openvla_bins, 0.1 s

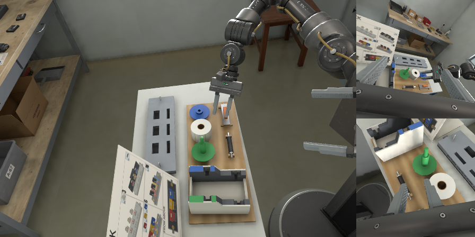R 156 -22 962, -17 96 22, -95 -22 22, 34. L 284 1 547, -81 -6 58, 29 -90 31, 110. Camera 1738, -13 -64 -75

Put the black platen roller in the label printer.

133 138 134 135 124 116 79 128 128 128 128 128 128 255
